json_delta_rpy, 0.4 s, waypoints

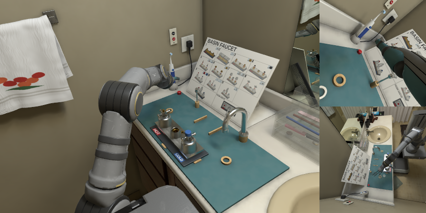R 479 -429 122, 14 -15 -98, 60 -77 21, 25, tips 48 87 63, 23 120 82, 4 129 86. Base. Camera -302 -14 630, 77 -35 -54, -47 -87 -11

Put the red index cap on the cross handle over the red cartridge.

{"arm": {"position": {"x": 77.4, "y": -56.1, "z": -62.9}, "rotation": {"roll": -4.3, "pitch": -2.6, "yaw": 5.3}, "grip": 0.30, "thumb": {"thumb_x": -0.9, "thumb_y": 0.0, "thumb_z": 0.0}, "index": {"index_x": 0.1, "index_y": 1.3, "index_z": -1.7}, "middle": {"middle_x": 0.2, "middle_y": 0.5, "middle_z": -0.5}}, "base": {"forward": -0.1, "left": -0.1, "turn_left": 0.0}}
